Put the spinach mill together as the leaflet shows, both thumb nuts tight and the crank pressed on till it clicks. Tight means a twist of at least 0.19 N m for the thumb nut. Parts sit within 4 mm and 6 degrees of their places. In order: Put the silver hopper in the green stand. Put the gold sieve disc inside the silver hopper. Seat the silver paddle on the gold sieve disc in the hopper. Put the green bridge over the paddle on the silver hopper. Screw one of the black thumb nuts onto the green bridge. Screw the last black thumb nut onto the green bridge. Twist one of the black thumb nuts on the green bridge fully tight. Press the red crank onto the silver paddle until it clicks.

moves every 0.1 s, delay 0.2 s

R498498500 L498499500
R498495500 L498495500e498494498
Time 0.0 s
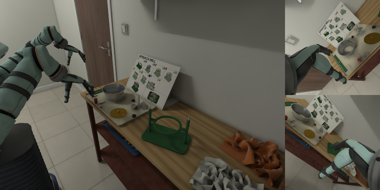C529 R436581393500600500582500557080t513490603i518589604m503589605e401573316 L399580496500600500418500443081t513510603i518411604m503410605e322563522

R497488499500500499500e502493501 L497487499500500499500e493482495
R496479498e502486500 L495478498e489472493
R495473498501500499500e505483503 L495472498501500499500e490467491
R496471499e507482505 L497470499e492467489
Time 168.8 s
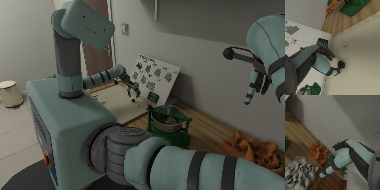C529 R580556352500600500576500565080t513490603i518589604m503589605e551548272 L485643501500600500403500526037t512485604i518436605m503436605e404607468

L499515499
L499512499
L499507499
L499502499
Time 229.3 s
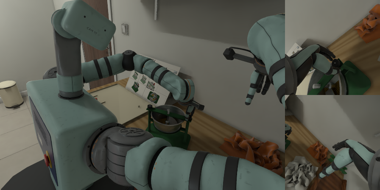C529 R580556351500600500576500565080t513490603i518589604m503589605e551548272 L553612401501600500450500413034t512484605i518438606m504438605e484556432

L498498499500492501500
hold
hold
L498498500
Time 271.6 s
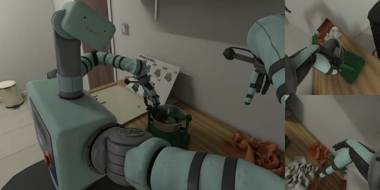C529 R580556351500600500576500565080t513490603i518589604m503589605e552548272 L510612423500600500426500567033t513483605i518438606m503437605e431566476

hold
hold
L497499499t500495500i500506500m500505501
L496499499m500510501
Lt500495500i500506500m500507501
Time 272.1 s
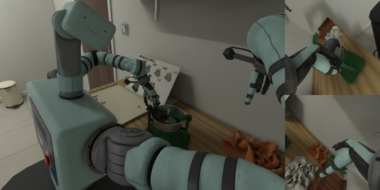C529 R580556352500600500576500565080t513490603i518589604m503589605e551548272 L510612423500600500425500567033t513483605i518438606m503437605e431566476

Lt500495500i500506500m500506500
Lt500496500i500501500
Lt500500499i500503499
Lt501488497i500510497m500505498
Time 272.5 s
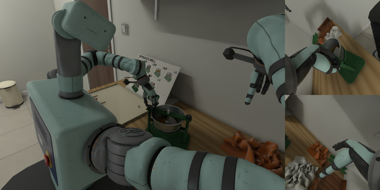C529 R580556352500600500576500565080t513490603i518589604m503589605e551548272 L509612423500600500425500567022t513478605i518443606m503445606e430566476

L498499500500503499500t502477492i499517494m500508496
L498499500500519500500t502479493
L498498500500535500500
L499498499500543500500t502483494m501505498
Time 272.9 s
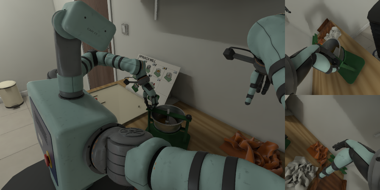C529 R580556352500600500576500565080t513490603i518589604m503589605e551548272 L509612423500600501430500571017t513476604i518444605m503448605e430566476

L498498499500545500500t499481493i500518494m501505498
L496498498500545500500t496479492i500520493
L496498499500542500500t493478491i501522492m501504498
L497498500500526500500i500520493m501505498
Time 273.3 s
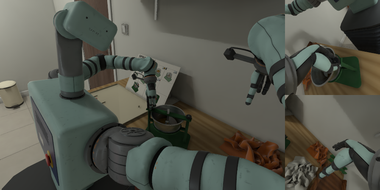C529 R580556352499600500576500565080t513490603i518589604m503589605e551548272 L510612423500600500487500599015t520474604i517443606m503450604e440572474

Lt490480492i500519493
Lt488482493i498518494m501504499
Lt487484494i499515495m501505498
Lt495489497i500511497m501505498
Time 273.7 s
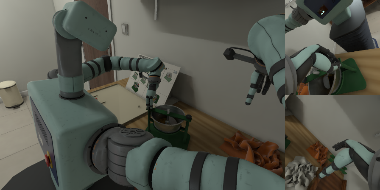C529 R580556351500600500576500565080t513490603i518589604m503589605e551548272 L509612422500600499518501598015t521474604i518445605m503448605e448572470

Lt498496499i500503499m500502499
Lt501500500i500499500m500500499
Lt501501500i500499500m500499500
Lt500502500i500499500m500498500
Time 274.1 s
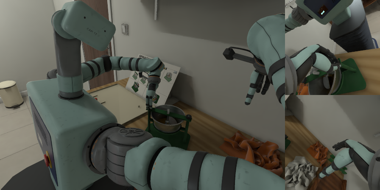C529 R580556351500600500576500565080t513490603i518589604m503589605e551548272 L509612422500600499518501598017t520475604i518444606m503447605e448572470

Lt499502500i500498500m500498500
Lt498506500i500495500m500493500
Lt495507500i499494499m501491499
Lt494506500i500496499m501494500
Lt494503500i500499499
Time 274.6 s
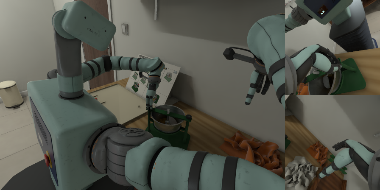C529 R580556352500600500576500565080t513490603i518589604m503589605e551548272 L509612423500600500518500598025t520479604i518440606m502442605e449572470

L498499500500498500500i500501500
L498499500500482500500
L499499500500464500500t499500500
L498498501500457500500
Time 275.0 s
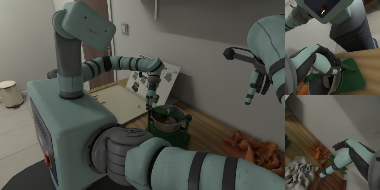C529 R580556352500600500576500565080t513490603i518589604m503589605e551548272 L509612422500600500513500599033t514483604i518438605m503438605e448572470

L498498500500456499500e468489510
L498498500500458499500t499500500
L499498500499463499500
L499499500499475499500
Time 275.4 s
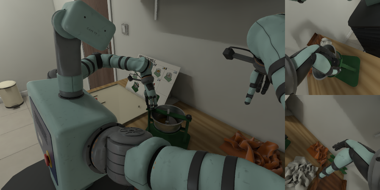C529 R580556352500600500576500565080t513490603i518589604m503589605e551548272 L509612423500600501450499587033t513483604i518438605m503438605e436570475

L499499500500488499500
L499498500500496500500
hold
hold
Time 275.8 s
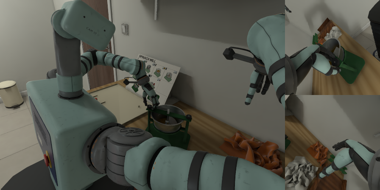C529 R580556352500600500576500565080t513490603i518589604m503589605e551548272 L509612423500600500426500567033t513483604i518438605m503438605e430565476

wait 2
L499499500t500496500i500504500m500505500
Lt500491500
L499499499i500504500m500505500
L499499499t500497500i500504500m500505500
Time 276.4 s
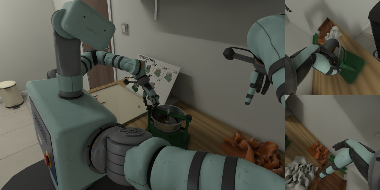C529 R580556352500600500576500565080t513490603i518589604m503589605e551548272 L509612423500600500426500567029t513482604i518440605m503440605e430565476

Lt500503500i500504500m500505500
Lt500501500i500499500m500499500
Lt501487497i500507498m500502499
L499499500500503500500t503474491i499515495m500506497
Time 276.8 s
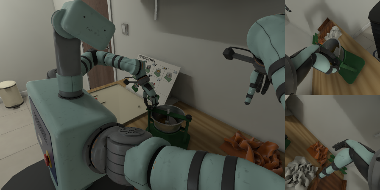C529 R580556352500600500576500565080t513490603i518589604m503589605e551548272 L509612422500600500426500567022t513479604i518443605m503446605e430565476

L499499500500518500500t504466485i499521492m500511496
L499498499500535500500
L499498499500543500500i500523491
L499498498500545500500t502470486
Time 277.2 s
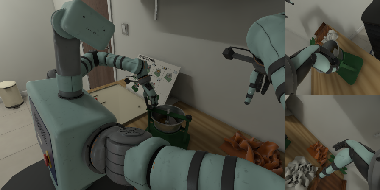C529 R579556352500600500576500565080t513490603i518589604m503589605e551548272 L509612423500600500440500580016t513475604i517444605m503448604e432567476

L498498498500543500500t498471487
L497498498500538500500t495475489i492518493m502504498
L498498498500525500500t492481492i490512495m502505498
L499498498500513500500t491487495i491507497m502505498
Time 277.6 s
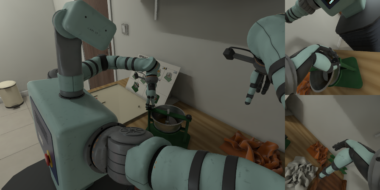C529 R580556352500600500576500565080t513490603i518589604m503589605e551548272 L509612423500600500500500600010t520471603i527450604m502448604e443572473

Lt490490497i495506498m502506498
Lt490492497i497506498m502506498
L503498499501500500500i498506498
Lm501508497
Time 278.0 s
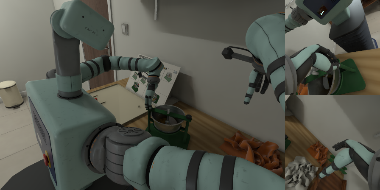C529 R579556352500600500576500565080t513490603i518589604m503589605e551548272 L508612423500600499518501598014t518473604i519447605m503445605e448572470

L502499499t491486495i499508497m500509496
Lt492482493i499510497m500510496
Lt493479491i499511496m501511495
Lt493478491i499511496m501511495
hold
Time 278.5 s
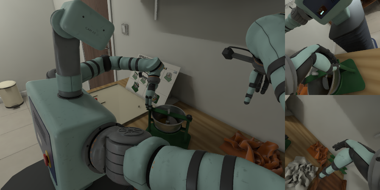C529 R579556352500600500576500565080t513490603i518589604m503589605e551548272 L508612423500600500519500598014t516474604i518449604m504445605e448572470

Lt496484494i499508497m500509496
Lt498494498i500502499m500503499
Lt500501500i500499500m500499500
Li500498500m500498500
Lt499502500i500498500m500498500
Lt498502500i500498500m500497500
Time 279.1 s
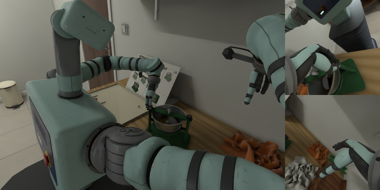C529 R580556352500600500576500565080t513490603i518589604m503589605e551548272 L509612423500600500519500598017t518475604i518447604m504444605e449572470

Lt497506500i500495500m500495500
Lt495507500i499492501
Lt493508500i499494501
Lt495504500
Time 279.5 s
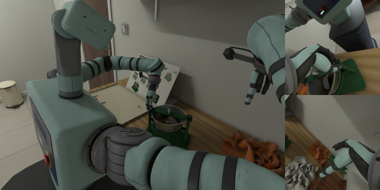C529 R580556352500600500576500565080t513490603i518589604m503589605e551548272 L509612422500600500519500598025t517479604i518444604m504440605e449572470

L498498500500497500500t498501500i500499500
L498498500500481500500
L498499500500464500500
L498499501500457500500e468494512
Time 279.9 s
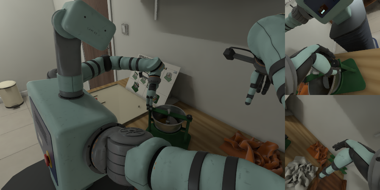C529 R580556351500600500576500565080t513490603i518589604m503589605e551548272 L509612422500600500512500599033t512484604i518439605m504438605e448572470

L498499501500456499500
L499498501500458499500
L499498500499462499500
L499499499499475499500
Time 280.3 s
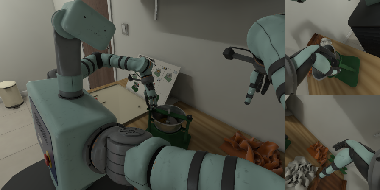C529 R580556352500600500576500565080t513490603i518589604m503589605e551548272 L509612423500600501450499587033t512484604i518438605m504438605e436569475

L499499499500489500500
L499499500500496500500
hold
hold
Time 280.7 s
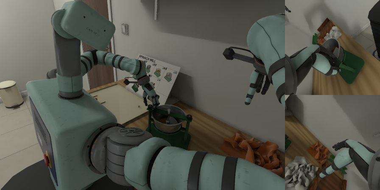C529 R580556352500600500576500565080t513490603i518589604m503589605e551548272 L509612422500600500426500567033t512484604i518438605m504438605e431565476

L498498500
hold
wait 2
L501499501t500495500i500504500m500505500
L502499501t500490500
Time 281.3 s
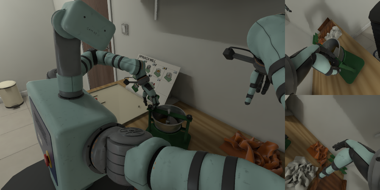C529 R580556352500600500576500565080t513490603i518589604m503589605e551548272 L509612423500600500425500567033t512484604i518438605m504438605e430565476

Lt500496500i500504500
L499498500t500497500i500504500m500505500
Lt500502500i500504500m500505500
Lt500501500i500501500m500502500
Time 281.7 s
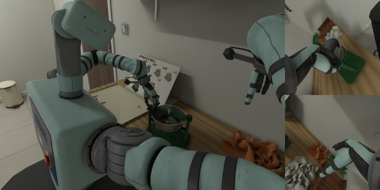C529 R580556352500600500576500565080t513490603i518589604m503589605e551548272 L510612423500600500425500567023t512479604i518442605m504443605e431565476

Lt501489497i500506498m500502499
L498499500500503500500t502480494i499512496m500504498
L498499500500519500500t502484495i499509497m500503498
L499499500500535500500t502483495i499511497m500503498
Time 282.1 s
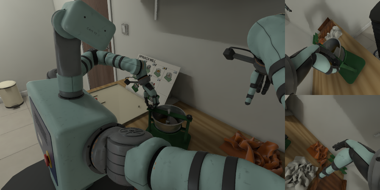C529 R580556352500600500576500565080t513490603i518589604m503589605e551548272 L510612423500600500426500567020t513478604i518444605m504446605e431565476

L499498499500543500500t502481494i500514496m500505498
L498498499500544500500t500480493i500516495
L498498498500542500500t497478491i500519493m500505498
L497498498501538500500t496476490i500522492m501506498
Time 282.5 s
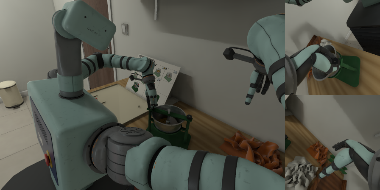C529 R580556352500600500576500565080t513490603i518589604m503589605e551548272 L511612423500600500470500595017t517475604i517443605m503448604e437570475

L497498499501525500500t494473487i500523490m501506497
L498498499500513500500
L497498500t490474488i498521491
Lt490475489i494515494m501507497
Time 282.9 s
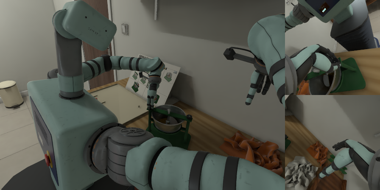C529 R580556351500600500576500565080t513490603i518589604m503589605e551548272 L510612423500600500516500599014t522473603i522446605m503449604e448572470

L500498499501500500500t490478490i493510496m501509496
L502498499t491480492i495510497
Lt491481492i497510496
Lt492482492
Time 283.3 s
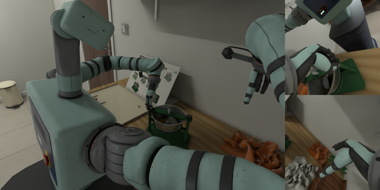C529 R579556352500600500576500565080t513490603i518589604m503589605e551548272 L509612423500600500519500598014t517473603i520448604m502445605e449572470

Lt492482492
Lt491483493i498510497m502510496
Lt496487495i499507497m501508497
Lt498495499i500502499m500503499
Lt501500500i501499500m499500500
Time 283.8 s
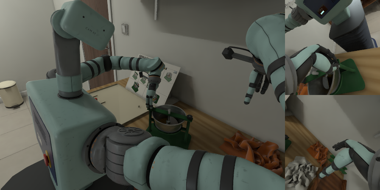C529 R579556352500600500576500565080t513490603i518589604m503589605e551548272 L509612423500600500519500598015t516474603i519449604m503445605e449572470

Lt500501500i500498500m500499500
Li500498500m500498500
Lt499501500i500498500m500497500
Lt497506500i500494501m500494500
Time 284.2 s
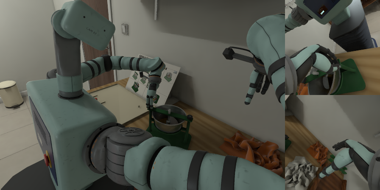C529 R580556352500600500576500565080t513490603i518589604m503589605e552548272 L510612423500600500519500598018t518476604i519446604m502444605e449571470

Lt495508500i499491501
Lt494509500m501496500
Lt496505500i499497500
L498498500t498501500i499499500
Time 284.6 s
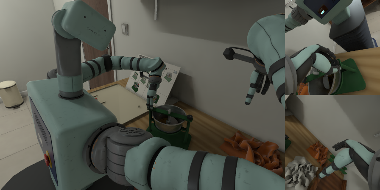C529 R580556352500600500576500565080t513490603i518589604m503589605e551548272 L510612423500600500519500598030t515482604i519440605m502438605e449571470

L498492500
L498487500
L498490500
hold
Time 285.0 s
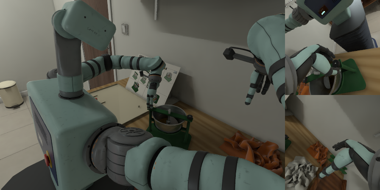C529 R580556352500600500576500565080t513490603i518589604m503589605e551548272 L510610423500600500518500598034t512484604i518437605m503437605e449571470

hold
hold
L499490500
L499481500
L498481500
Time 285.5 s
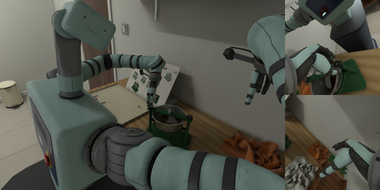C529 R580556352500600500576500565080t513490603i518589604m503589605e551548272 L510608423500600500518500598034t512484604i518437605m503437605e449569470

L498486500
L499491500
hold
hold
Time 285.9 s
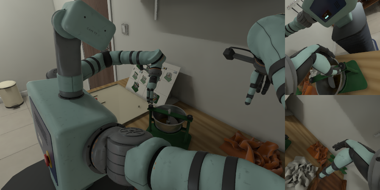C529 R580556351500600500576500565080t513490603i518589604m503589605e551548272 L510601423500600500518500598034t512484604i518437605m503437605e449565470

L498499500
hold
hold
B497497500
B487489499
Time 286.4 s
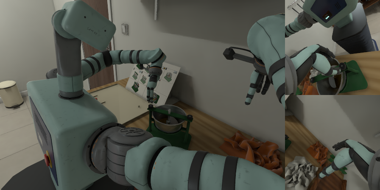C529 R580556352500600500576500565080t513490603i518589604m503589605e551548272 L510601423500600500518500598034t512484604i518437605m503437605e450565469

B476479497
B468472497
B466471497
B471475497
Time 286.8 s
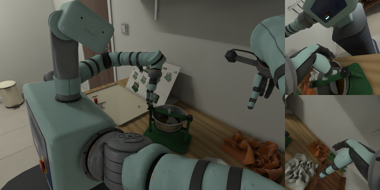C529 R578556343500600500576501565080t513490603i518589604m503589605e550548264 L509601414500600499519501598034t512484604i518437605m503437605e449565462

B481484498
hold
hold
hold
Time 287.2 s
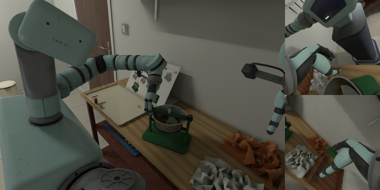C529 R576556323500600501577499564080t513490603i518589604m503589605e547548248 L507600396500600501520499598034t512484604i518437605m503437605e447565446

hold
hold
hold
hold
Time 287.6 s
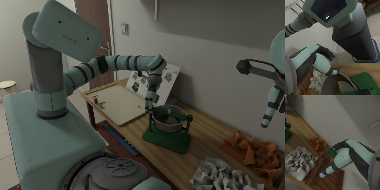C529 R576556328499600500577500564080t513490603i518589604m503589605e547548248 L508601400500600500520500598034t512484604i518437605m503437605e447565446

hold
hold
hold
L494499503500495500500t500501500i500499500m500499500
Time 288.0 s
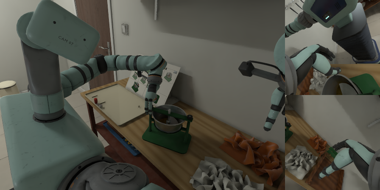C529 R576556326499600500577500564080t513490603i518589604m503589605e547548247 L507601399500600500520500598034t512484604i518437605m503437605e447565446

L490499506500489500500
L488500510500485500500
L486501514500483500500
L486502515500482500500
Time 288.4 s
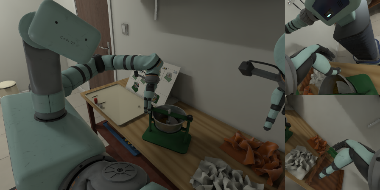C529 R576556326500600500577500564080t513490603i518589604m503589605e547548247 L505601401500600500508500600035t512485604i518437605m503437605e443565448

L486502514500482500500
L486501513500482500500
L486501513500482500500
L486501513500482500500
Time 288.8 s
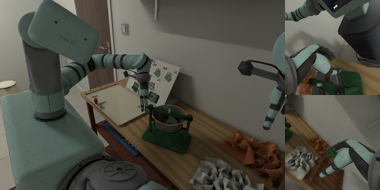C529 R576556327500600500577500564080t513490603i518589604m503589605e547548247 L499602407500600500480500598036t512485604i518437605m503436605e431565452

L486501514500482500500
L486501514500482500500
L486502514500482500500
L486502513500482500500
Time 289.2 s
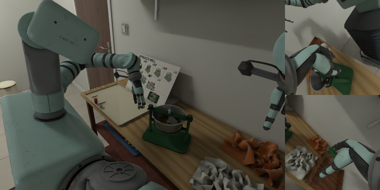C529 R576556327500600500577500564080t513490603i518589604m503589605e547548247 L494603413500600501454500589036t512485604i518437605m503436605e417564454

L486501513500482500500
L486501513500482500500
L486501513500482500500
L486501513500482500500
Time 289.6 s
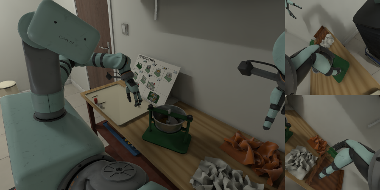C529 R576556327500600500577500564080t513490603i518589604m503589605e547548247 L488605420500600501431500572036t512485604i518437605m503436605e404562454

L486501513500482500500
L486501514500482500500
L486502514500482500500
L486501513500482500500
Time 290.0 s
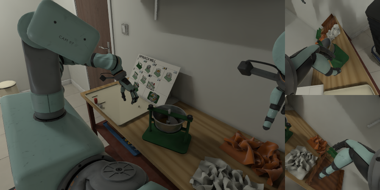C529 R576556327500600500577500564080t513490603i518589604m503589605e547548247 L482606426500600501413500550036t512485604i518437605m503436605e392558451

L487501513500481500500
L487502513500481500500
L486502513500482500500
L486503513500482500500
